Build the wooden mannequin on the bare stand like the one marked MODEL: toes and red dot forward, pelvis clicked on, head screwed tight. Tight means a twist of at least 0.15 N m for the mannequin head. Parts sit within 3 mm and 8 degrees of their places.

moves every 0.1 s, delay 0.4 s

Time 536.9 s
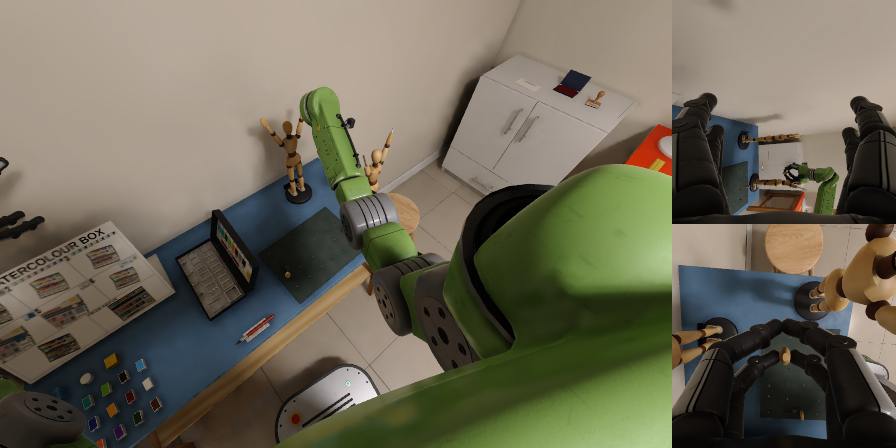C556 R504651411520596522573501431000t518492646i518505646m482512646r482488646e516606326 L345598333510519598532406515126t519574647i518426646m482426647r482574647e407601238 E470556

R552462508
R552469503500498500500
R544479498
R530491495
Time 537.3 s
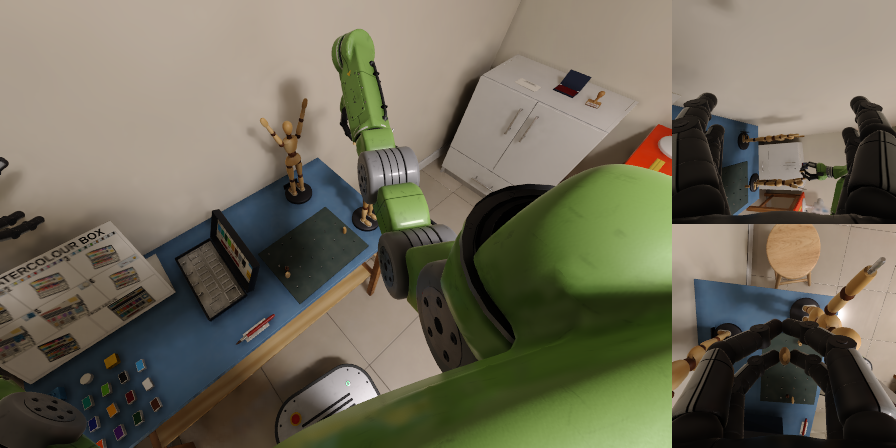C556 R519630421513598515575500434000t518492646i518505646m482512646r482488646e524588338 L345597333510519598532406515126t519574647i518426646m482426647r482574647e407601238 E470556

R515498496500499499500
R505500497
hold
Ri500497498
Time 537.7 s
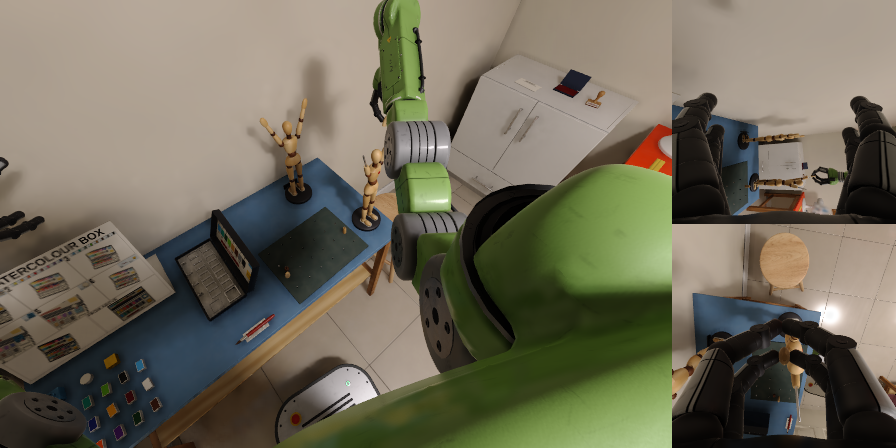C556 R539618424511598514577500436000t518492646i518505646m482512646r482488646e534578340 L345597333510519598532406515126t519574647i518426646m482426647r482574647e407601238 E470556

hold
hold
Ri500497499
R499499499
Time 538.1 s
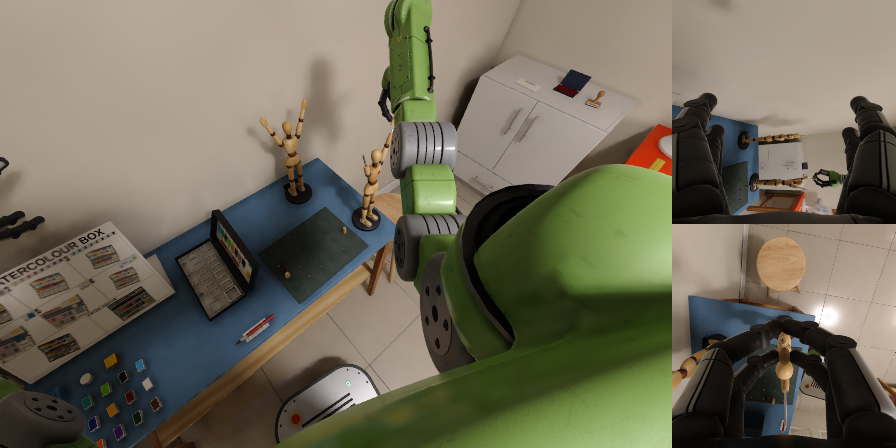C556 R543617423512598514577500437000t518492646i518505646m482512646r482488646e536578340 L345598333510519598532406515126t519574647i518426646m482426647r482574647e407601238 E470556

hold
hold
hold
R500499498
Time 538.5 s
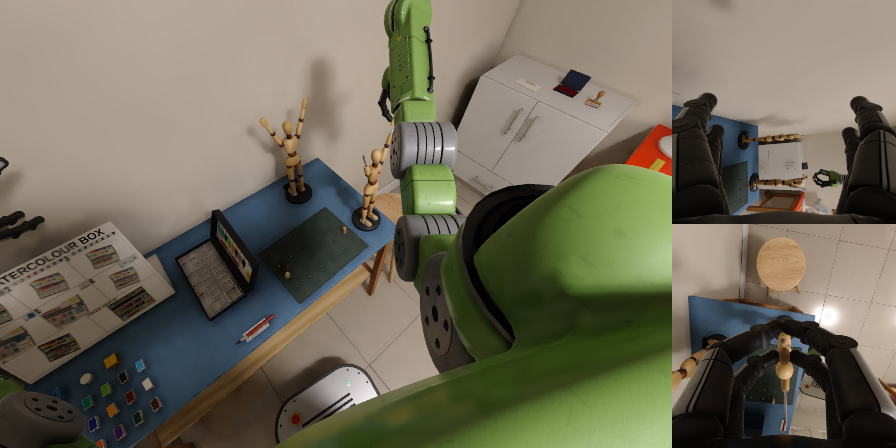C556 R543617423512598514577500437000t518492646i518505646m482512646r482488646e536579340 L345597333510519598532406515126t519574647i518426646m482426647r482574647e407601238 E470556

R501500499
R506505503499500501500
R510509508498500502500
R508510507499499502500
R503507503500499501500
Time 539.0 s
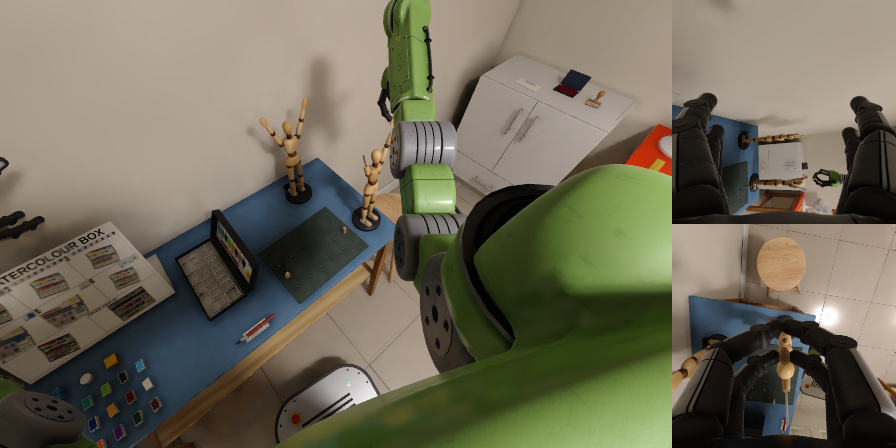C556 R543617423512598514577500437000t518492646i518506646m482512646r482488646e536578340 L345597333510519598532406515126t519574647i518426646m482426647r482574647e407601238 E470556

R501504499
hold
hold
hold
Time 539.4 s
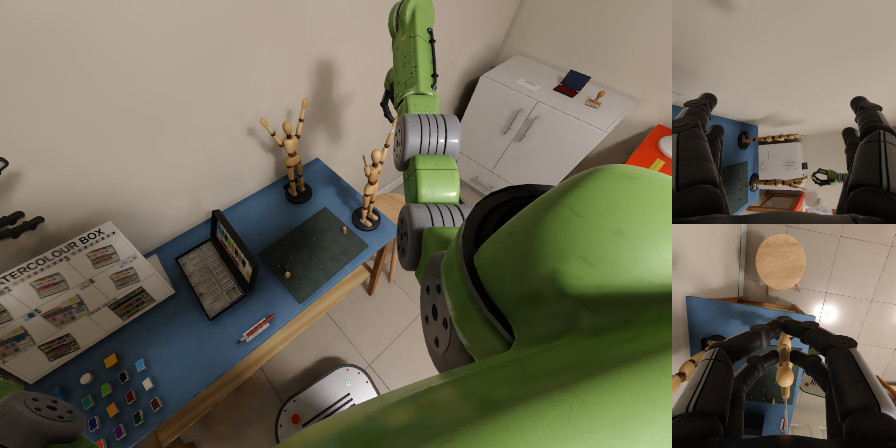C556 R545620426510599512578500437000t518492646i518506646m482512646r482488646e538577343 L345597333510519598532406515126t519574647i518426646m482426647r482574647e407601238 E470556

R500499498
hold
hold
R499501498
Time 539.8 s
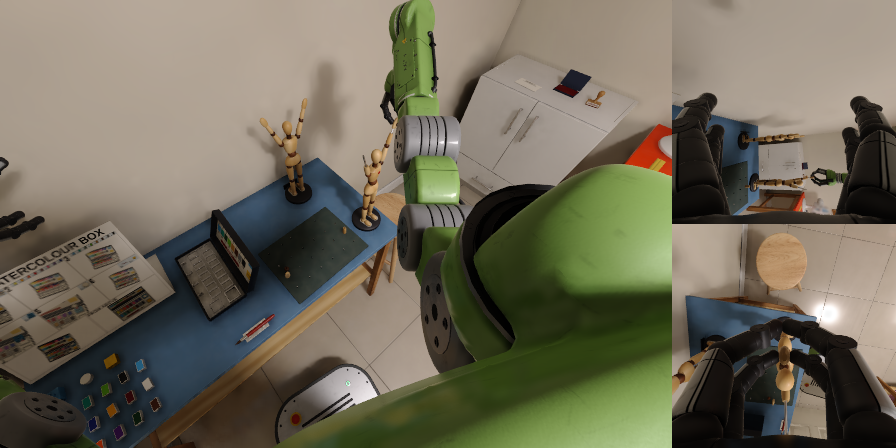C556 R546622426510599512578500437000t518492646i518506646m482512646r482488646e538578343 L345597333510519598532406515126t519574647i518426646m482426647r482574647e407601238 E470556

R499502497
R498503497
R499503497
R499503497
hold
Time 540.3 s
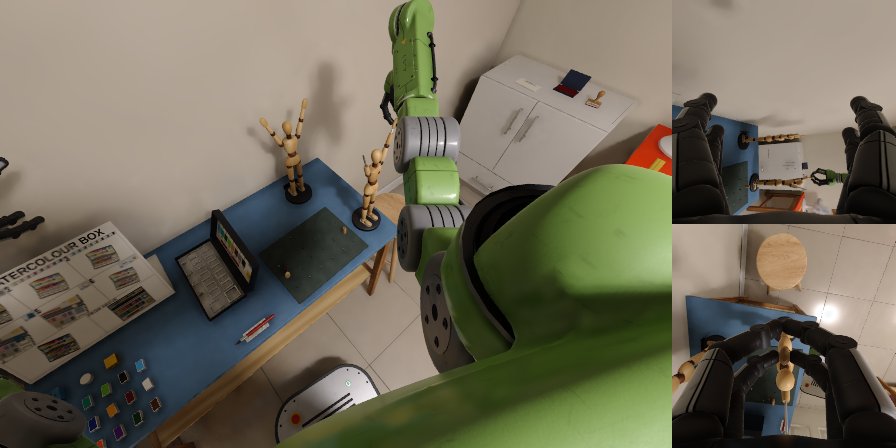C556 R545622426510599512578500437000t518492646i518506646m482512646r482488646e538578343 L345597333510519598532406515126t519574647i518426646m482426647r482574647e407601238 E470556

hold
hold
R499502497
R499505496
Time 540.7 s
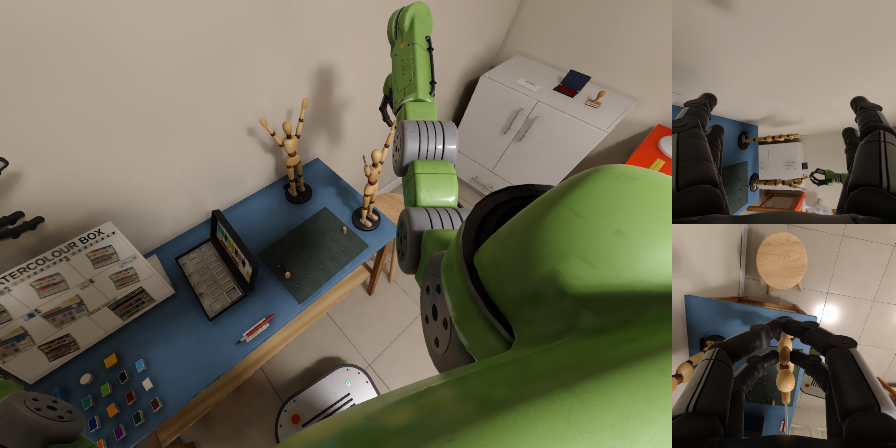C556 R545624425510599512578500437000t518492646i518506646m482512646r482488646e538579342 L345597333510519598532406515126t519574647i518426646m482426647r482574647e407601238 E470556

hold
R500501498
hold
hold
hold
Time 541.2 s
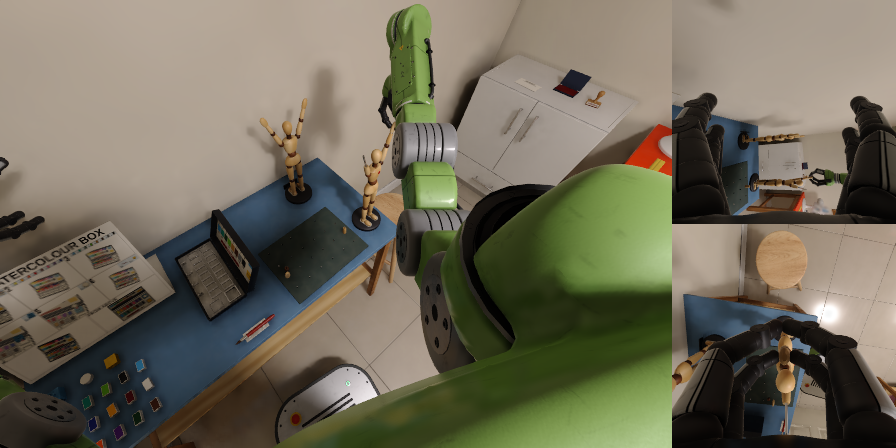C556 R544625425510599512578500437000t518492646i518506646m482512646r482488646e537581342 L345597333510519598532406515126t519574647i518426646m482426647r482574647e407601238 E470556

hold
hold
hold
Rt500499500i500500499m500497499r500503499
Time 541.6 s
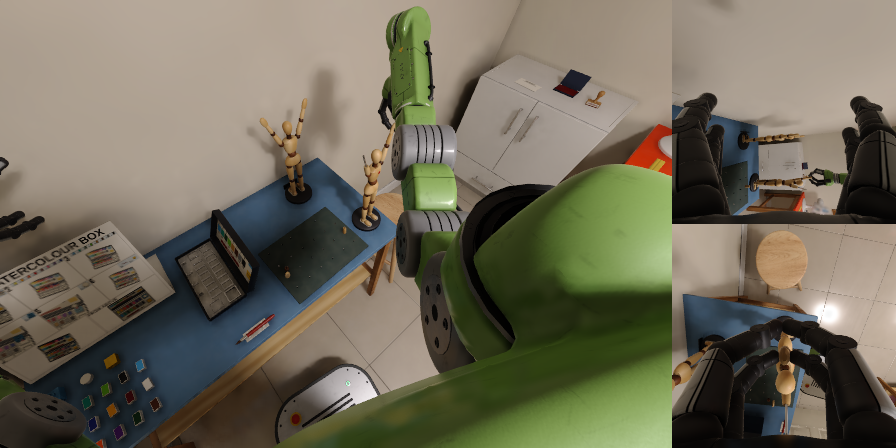C556 R544625425510599512578500437000t518492646i518506646m482512646r482488646e537581342 L345597333510519598532406515126t519574647i518426646m482426647r482574647e407601238 E470556

Rt500494501i500507500m500502500r500498500
Rt500491501i500511501m500505501r500495501
Rt500492500i500511501m500505500r500495500
Rt500495500m500504500r500496500
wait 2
R500498498
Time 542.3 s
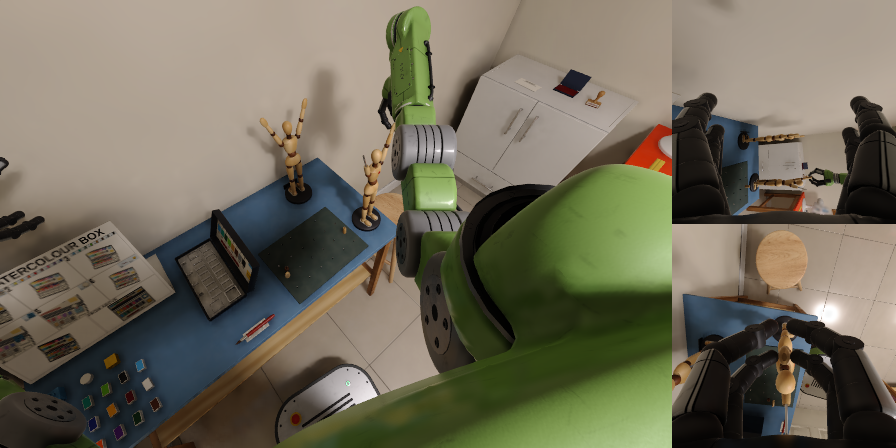C556 R544625425510599512578500437011t518486647i518513646m482515647r482485647e537581342 L345597333510519598532406515126t519574647i518426646m482426647r482574647e407601238 E470556

R502493500
R503488502
R504486502
R503489501
R502493500
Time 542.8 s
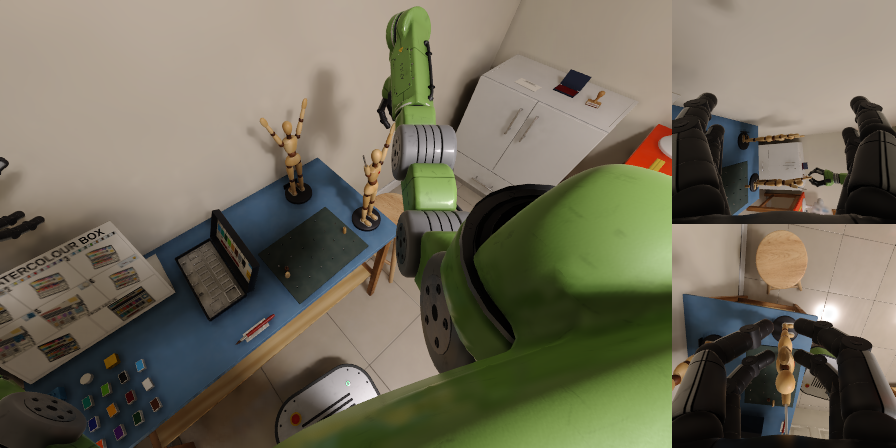C556 R544625425510599512578500437019t518483647i518518647m482518646r482482647e537581342 L345597333510519598532406515126t519574647i518426646m482426647r482574647e407601238 E470556

hold
hold
hold
Rt500497501i500503501m500503501r500498501
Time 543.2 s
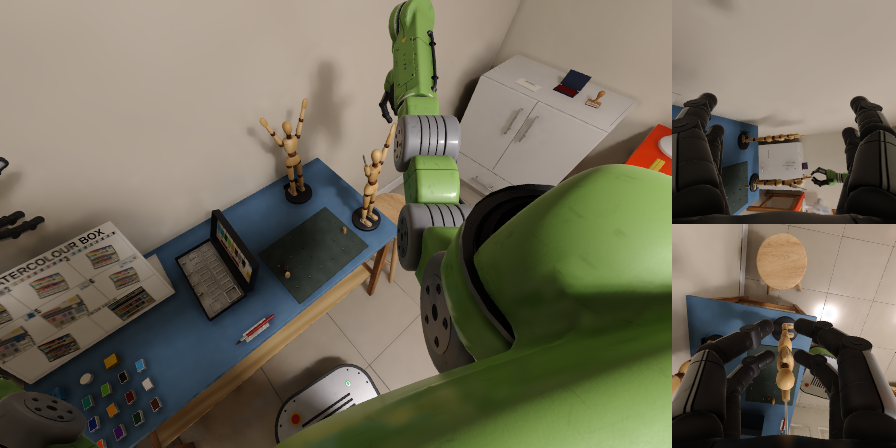C556 R545621426510599512578500437019t518483647i518518647m482518646r482482647e538577343 L345597333510519598532406515126t519574647i518426646m482426647r482574647e407601238 E470556

Rt500483504i500516504m500516504r500484504
Rt500464505i500536505m500536505r500464505
Rt500453500i500548500m500547500r500452500
Rt500461496i500542496m500542496r500458496
Rt500477495
Rt500490497
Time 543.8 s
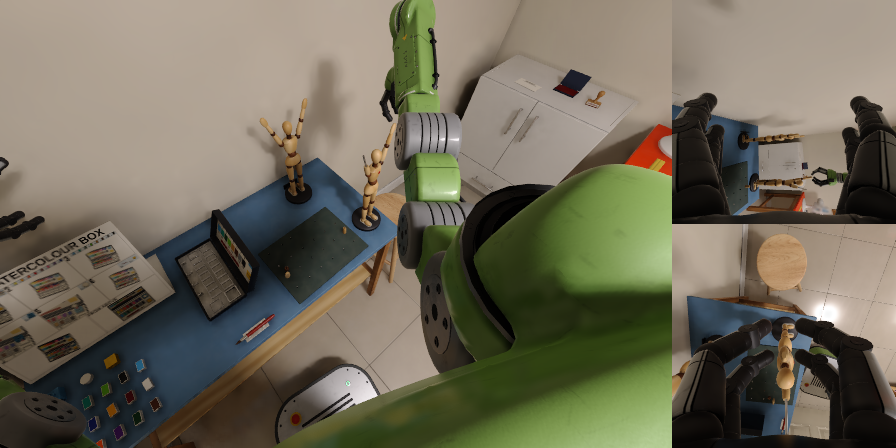C556 R546620426510599512578500437027t518478648i518521648m482522648r482479648e538576343 L345597333510519598532406515126t519574647i518426646m482426647r482574647e407601238 E470556

Rt500496499
hold
hold
R493502487500498500500t500512500i500495500m500495500r500505500
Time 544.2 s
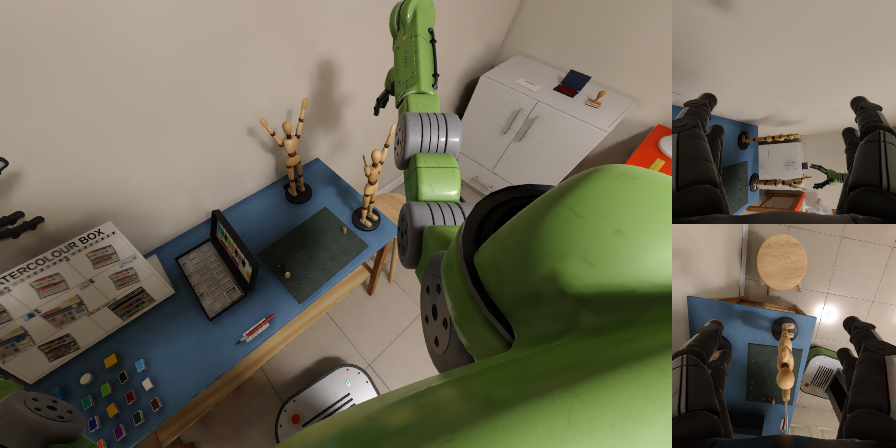C556 R546620426510599512578500437125t518429648i518570648m482570648r482430648e538576343 L345597333510519598532406515126t519574647i518426646m482426647r482574647e407601238 E470556

R485506475500496500500t500513500i500489500m500489500r500511500
R474512460500493500500t500511500i500489500m500488500r500511500
R466515450500491500500t500507499i500490499m500489499r500510499
R461520444500490500500t500506499i500490499m500489499r500510499
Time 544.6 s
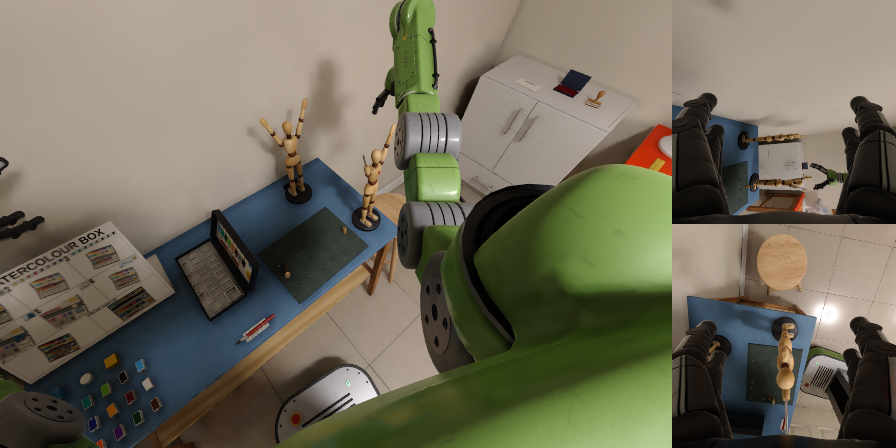C556 R546620426510599512578500437126t518425647i518574647m482574647r482426647e538576343 L345597333510519598532406515126t519574647i518426646m482426647r482574647e407601238 E470556

R458523445499489500500t500505500i500489500m500489500r500510500
R457529450499489500500t500505500i500488500m500488500r500511500
R456535455499489500500t500506500i500488498m500487497r500512499
R455542462499489501500t500507500i500489495m500488493r500511496
